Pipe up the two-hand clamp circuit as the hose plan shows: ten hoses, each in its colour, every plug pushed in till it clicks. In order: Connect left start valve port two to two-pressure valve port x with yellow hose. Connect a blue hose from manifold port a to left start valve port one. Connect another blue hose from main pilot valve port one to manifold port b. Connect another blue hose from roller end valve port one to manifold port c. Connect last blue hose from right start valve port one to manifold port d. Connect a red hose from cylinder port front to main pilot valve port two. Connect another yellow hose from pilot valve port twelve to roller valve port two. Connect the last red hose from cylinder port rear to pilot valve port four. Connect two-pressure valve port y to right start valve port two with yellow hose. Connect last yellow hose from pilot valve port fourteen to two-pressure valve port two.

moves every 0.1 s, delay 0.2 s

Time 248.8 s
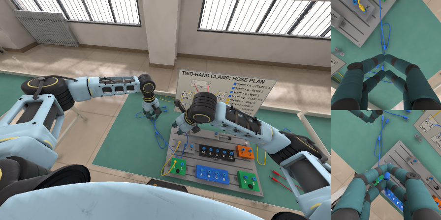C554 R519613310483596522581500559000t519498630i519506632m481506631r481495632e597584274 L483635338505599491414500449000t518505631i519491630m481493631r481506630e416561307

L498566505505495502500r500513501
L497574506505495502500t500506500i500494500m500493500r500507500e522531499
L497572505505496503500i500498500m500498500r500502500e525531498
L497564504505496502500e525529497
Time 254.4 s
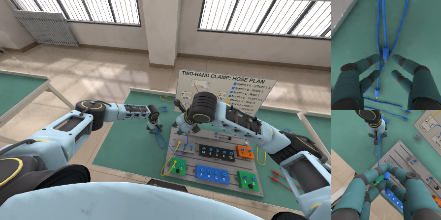C554 R519613310483596522581500559000t519498630i519506632m481506631r481495632e597584274 L482686342500600500420500440022t518519631i519481631m481481631r481519631e434585304

hold
L500500499
Lt500495500i500505500m500505500r500496500
hold
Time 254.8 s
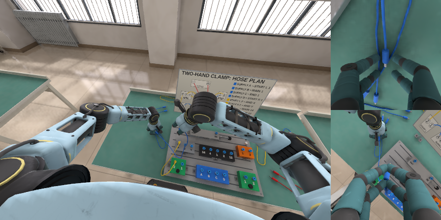C554 R519613310483596522581500559000t519498630i519506632m481506631r481495632e597584274 L482689341500600500420500440022t518519631i519481631m481481631r481519631e435586304

Lt500495500i500505500m500505500r500496500
Lt500495500i500505500m500506500r500496500
Lt500495500i500505500m500505500r500496500
Lt500497500i500505500m500506500r500496500
